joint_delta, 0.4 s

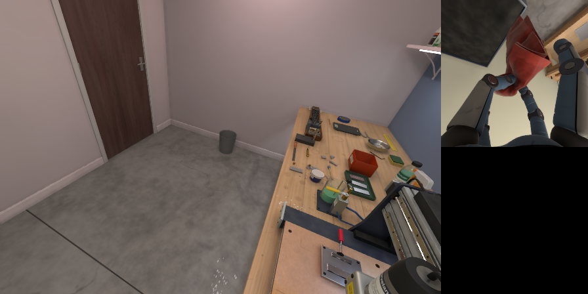R joints 23 43 99 0 -112 -42, 526 -222 1264, 45 -19 -87, 86 37 36, 6, tips 0 -8 146, 89 0 145, 2 14 147, -89 0 145. Torso joints 675. Base. Camera 998 694 1503, -64 53 -56, 58 81 10

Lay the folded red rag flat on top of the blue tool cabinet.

R500500500499500501494t500512493i500500500m498478487r500500500 B484425486
